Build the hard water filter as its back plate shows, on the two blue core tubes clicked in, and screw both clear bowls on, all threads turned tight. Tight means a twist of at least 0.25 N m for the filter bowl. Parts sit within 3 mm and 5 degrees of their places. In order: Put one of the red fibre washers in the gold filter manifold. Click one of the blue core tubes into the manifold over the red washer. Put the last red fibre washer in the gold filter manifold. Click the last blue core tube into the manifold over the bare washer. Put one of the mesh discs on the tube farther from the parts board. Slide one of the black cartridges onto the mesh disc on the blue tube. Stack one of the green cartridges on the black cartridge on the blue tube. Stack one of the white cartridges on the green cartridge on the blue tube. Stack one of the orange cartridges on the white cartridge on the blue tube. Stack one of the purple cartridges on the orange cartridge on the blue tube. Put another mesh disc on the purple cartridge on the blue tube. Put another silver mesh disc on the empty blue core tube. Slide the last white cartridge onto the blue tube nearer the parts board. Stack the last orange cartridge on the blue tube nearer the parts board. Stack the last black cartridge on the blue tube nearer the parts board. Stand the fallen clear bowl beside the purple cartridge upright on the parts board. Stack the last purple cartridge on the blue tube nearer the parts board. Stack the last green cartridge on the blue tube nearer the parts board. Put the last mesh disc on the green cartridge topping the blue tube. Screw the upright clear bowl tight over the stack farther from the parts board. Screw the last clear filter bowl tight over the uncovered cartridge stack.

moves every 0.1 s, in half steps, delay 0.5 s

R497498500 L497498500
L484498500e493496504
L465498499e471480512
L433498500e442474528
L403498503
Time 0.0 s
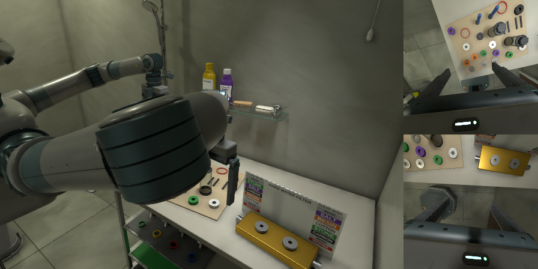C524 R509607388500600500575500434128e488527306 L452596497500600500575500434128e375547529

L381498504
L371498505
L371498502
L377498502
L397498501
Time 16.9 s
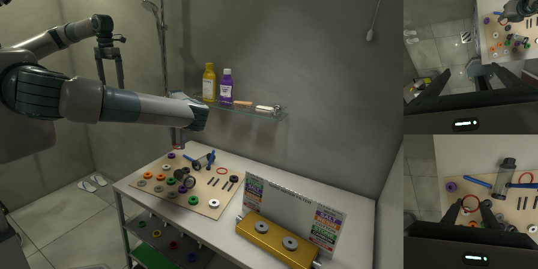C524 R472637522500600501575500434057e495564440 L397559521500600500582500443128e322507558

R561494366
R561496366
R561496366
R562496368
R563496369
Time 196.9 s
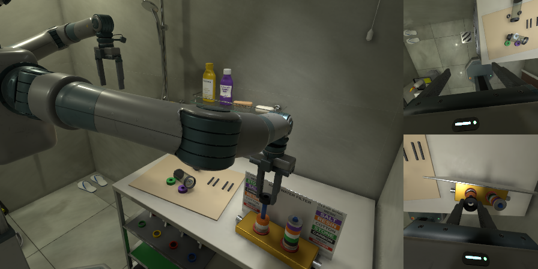C524 R556627404500600500575500434040e504539339 L397559521500600500582500443128e322508558

R497550500
R497564497e510510520
R499572499e510514526
R499566499
R497552500501500499515
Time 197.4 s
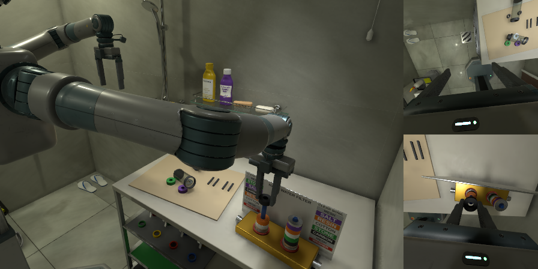C524 R556630404500600500575500434040e504540340 L397559521500600500582500443128e322508558

R496532498
hold
hold
hold
R497496500
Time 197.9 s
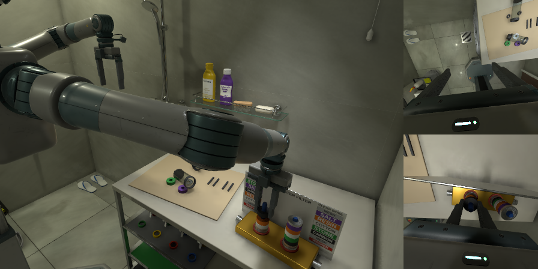C524 R556644404500600500575500434054e506543344 L397559521500600500582500443128e322508558

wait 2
R497474500
R497446500
R497410500
R491386502499498501500
R471386512496490504500
R443402523491480505519
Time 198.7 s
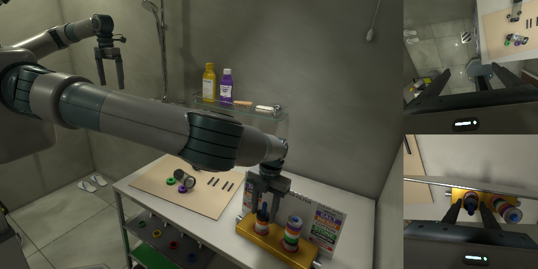C524 R556646404500600500575500434055e506543344 L397559521500600500582500443128e322508558

R417440536488470508500
R399470546485464510500
R390494554484460512500
R390504560481458512500
R394510564480456510500e529516575
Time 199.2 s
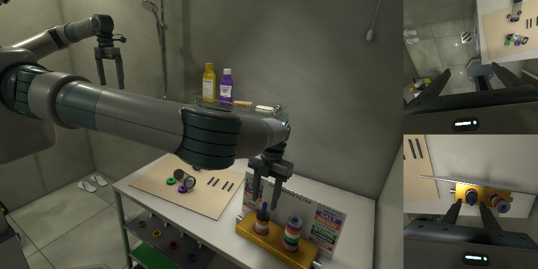C524 R554627405499600499577500436055e504538339 L397559521500600500582500443128e322508558

R397512570481456509500
R402512576481456506500
R407512579480458504500
R413514585480458504500
R417516590479458503500
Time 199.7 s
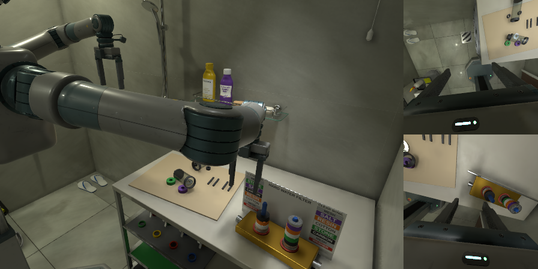C524 R536623414495599489589500455074e506540344 L397559521500600500582500443128e322508558

R421518594479456503500e515530650
R422520596479456500500e506530658
R423518597480456499500e497526660
R423518597480458499500e487524661
R425518599480458496500e478504672
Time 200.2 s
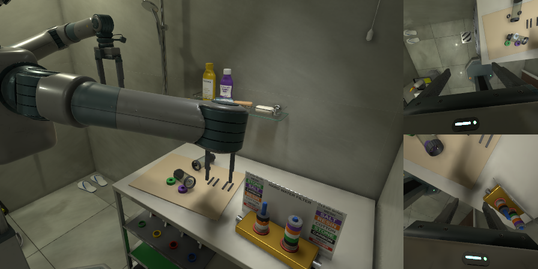C524 R517626430497596473599499485074e512544364 L397559521500600500582500443128e322508558

R426518600480458496500e468484678
R427518599481456493500e455472684
R429520598482458492500e444474675
R435534592485462492500e437498655
R443548580488468492500
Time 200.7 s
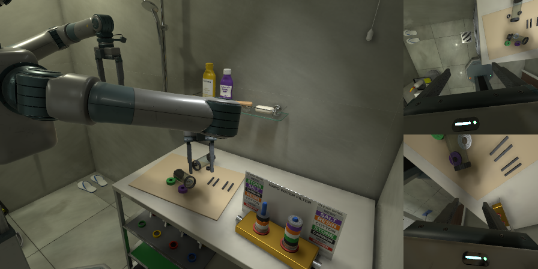C524 R500631451508591458598500519074e512550402 L397560521500600500582500443128e322508558

R460552557493478495500
R474546534
R488532513
R496518504
hold
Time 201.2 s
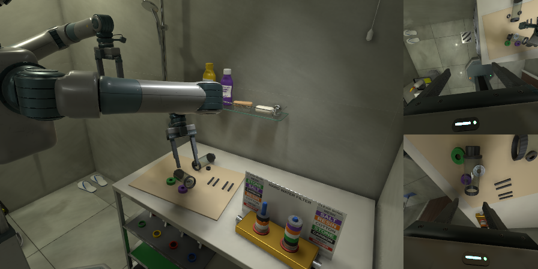C524 R487635470524584452590500544074e504547431 L397560521500600500582500443128e322508558

R497502500500500500500
hold
hold
hold
hold
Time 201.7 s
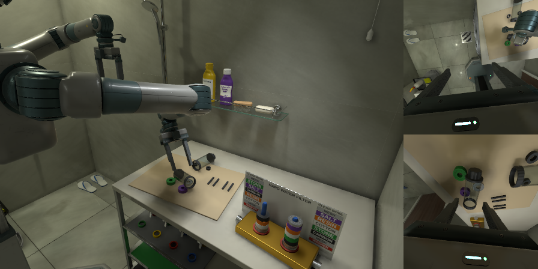C524 R481644478530582451585500553074e497552442 L397559521500600500582500443128e322508558

hold
R500498497
R502498496
hold
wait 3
R497516500
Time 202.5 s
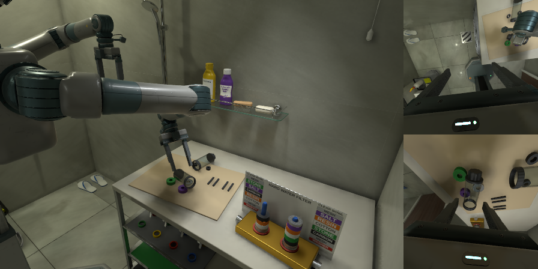C524 R481644478530582451585500553074e497553442 L397559521500600500582500443128e322508558

R496534501
R494550502500498500500
R496554501
R497554500
R497550500
R497544500
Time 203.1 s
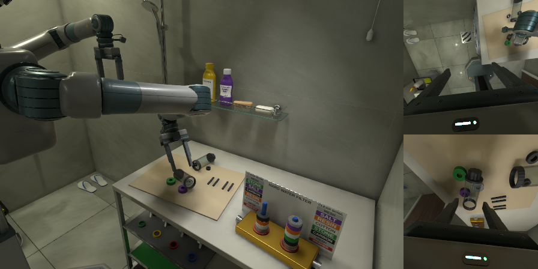C524 R482645478530582451585500553074e497553442 L397559521500600500582500443128e322508558

R499536499e487520509
R499524499
hold
hold
R499498499500500500473
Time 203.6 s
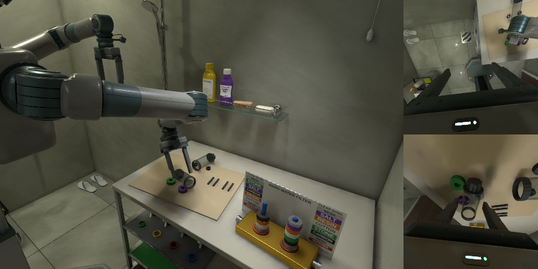C524 R481656478530582451585500553074e493561444 L397559521500600500582500443128e322508558

hold
hold
hold
hold
hold
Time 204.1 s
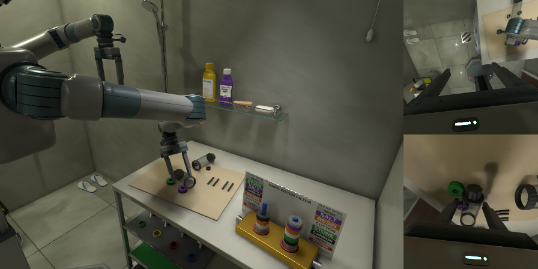C524 R481661478531582451585500553073e492562445 L397559521500600500582500443128e322507558

R499474499501500499490
R497450500503500500500
R495434507511498506500
R492432515520496514500
R488442526531494520500
R487456530535492525500
R485466535539492526500
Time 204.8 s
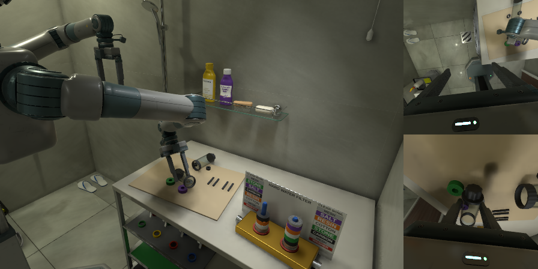C524 R481659478531582452584500553054e493562445 L397560521500600500582500443128e322507558

R484474536539492529500e538480429
R482476537542492529500
R481478539541492531500
R479478537541492531500
R481480536541492531500
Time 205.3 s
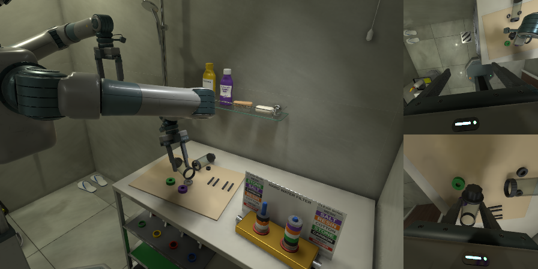C524 R479648483522592468582500557054e500554436 L397559521500600500582500443128e322507558

R481482536541492531500
R481484536539492532500
R481486536539492532500
R481486536539492532500
R481488536539492532500
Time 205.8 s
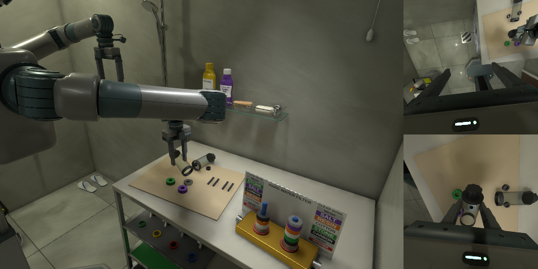C524 R475643491500600499579500562054e508552417 L397559521500600500582500443128e322508558

R480488534538492533500
R480490534538492533500e497536454
R480490534538492533500e494540460
R481490536538492533500e491546468
R481492533536492535500e486556472
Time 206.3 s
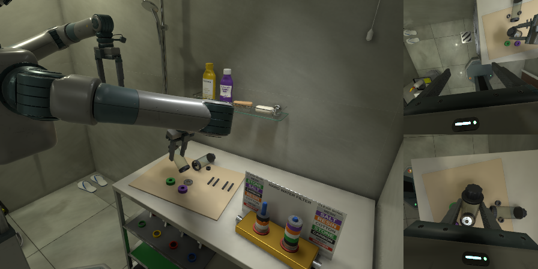C524 R472641498479595523575500566054e511555405 L397559521500600500582500443128e322508558

R483494532537492536500
R483496532536494535500
R483498532536494535500
R483500529533494535500
R486506523529494530500
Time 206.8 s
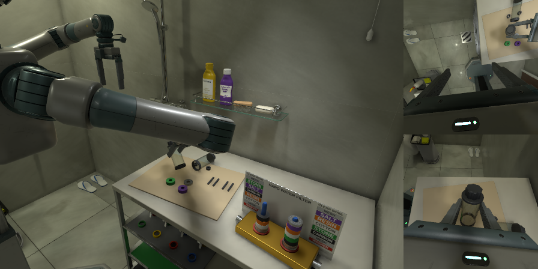C524 R467639506454576545570501571054e510565394 L397560521500600500582500443128e322508558

R488512519525496526500
R491526514517496517500
R493538507509498510500
R494538502e479532519
R497532500501500501500e486520515
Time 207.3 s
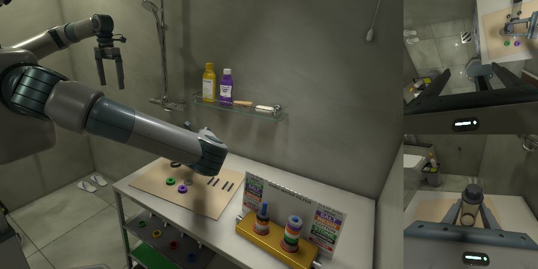C524 R464639512435550557566501575054e503581392 L397559521500600500582500443128e322508558

R497518500e492510512
Re495506510
hold
hold
hold
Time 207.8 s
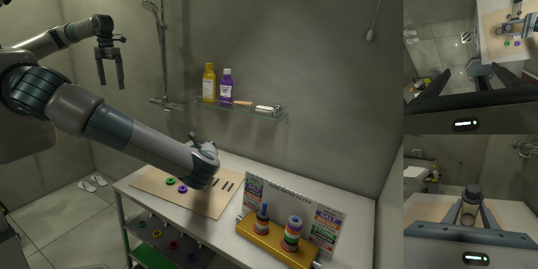C524 R463646514430540560565500576054e498590394 L397559521500600500582500443128e322508558

R499502499
R499498499500500500522
hold
hold
hold
